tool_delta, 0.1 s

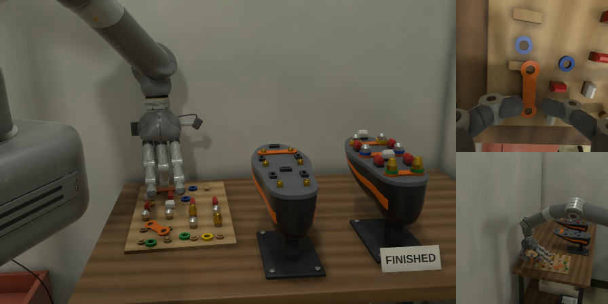R -166 391 1014, 2 99 -13, 18 -13 -98, 20, tips 0 -23 158, 30 124 157, 0 20 160, -30 125 157. Base. Camera 427, -1 30 95, 100 3 0

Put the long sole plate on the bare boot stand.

R500498513500500500500t500500500i500500500m500500500r500501500 B500500500
